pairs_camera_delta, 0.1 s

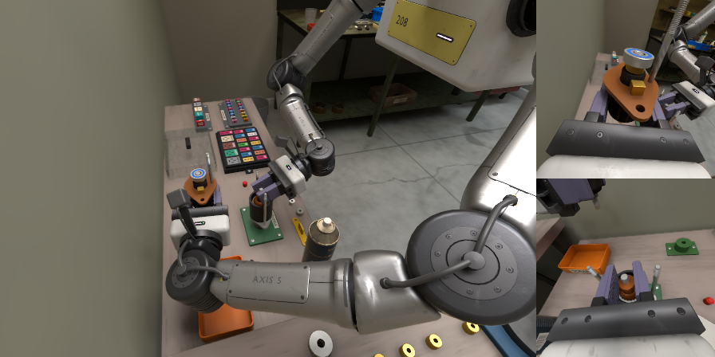R -18 33 633, -86 49 -11, -43 -62 66, 24. L -127 35 508, -15 -68 71, 99 -8 13, 43. Base. Camera 591, 3 -73 -69

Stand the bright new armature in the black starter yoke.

R: position x=+0 y=+1 z=+1 rotation rx=+0.0 ry=+0.1 rz=-0.1 grip=+15 | L: position x=+0 y=+0 z=-1 grip=-10
